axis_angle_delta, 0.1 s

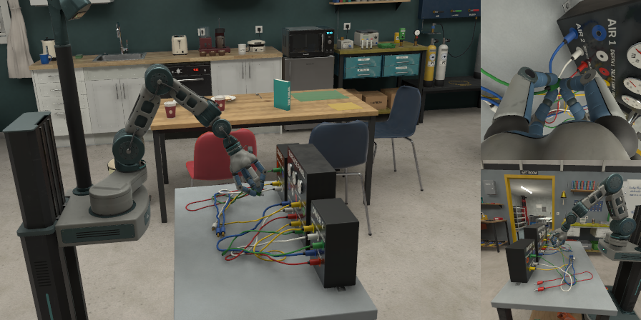R 574 93 140, 45 -28 -85, 14 -91 38, 13, tips 0 -21 156, 9 0 150, 0 11 151, -21 0 156. Base. Camera 348 -1524 862, 9 93 -35, 99 -11 -3

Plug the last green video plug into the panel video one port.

position: 0.0 -5.0 3.2; rotation: 0.16 0.38 0.91 9.3; gripper: 0.0; thumb: 0.0 1.3 -0.6; index: -0.8 0.0 -0.5; middle: 0.0 -0.8 -0.5; ring: 2.2 0.0 -1.2
base: 0.0 0.0 0.0
